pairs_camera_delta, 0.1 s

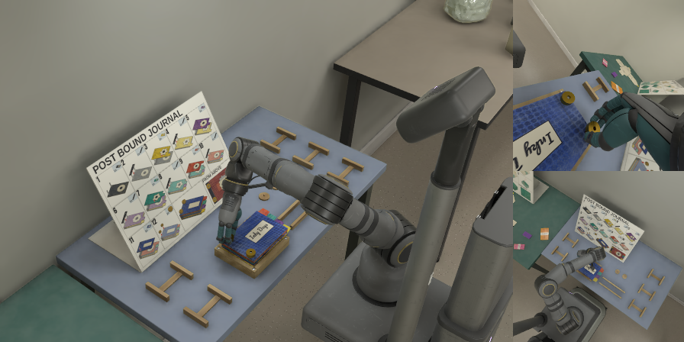R -66 162 1657, -3 76 64, -41 58 -70, 16, tips 13 24 104, 18 52 105, 4 52 105. Base. Camera 1264, 4 -76 -64

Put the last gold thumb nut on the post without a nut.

position x=+0 y=+2 z=+2 grip=-15 thumb thumb_x=+2 thumb_y=+15 thumb_z=-4 index index_x=-1 index_y=-9 index_z=-3 middle middle_x=+0 middle_y=-6 middle_z=-3 | base forward=+0 left=+0 turn_left=+0.0
